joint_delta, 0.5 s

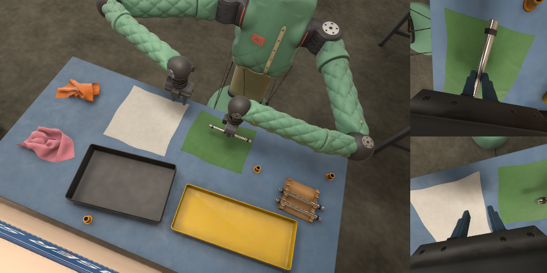R joints 96 63 -86 127 -83 96 -115, 601 -276 143, 0 0 -100, -1 100 0, 40. L joints 84 29 -80 117 88 -99 -4, 633 -17 85, 0 1 -100, 100 -2 0, 16. Torso joints 541. Base. Camera 1199 -26 1089, -45 -8 -89, -35 93 9

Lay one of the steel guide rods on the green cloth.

R500499500501500500501500 L467466473468449527499484 B500500500
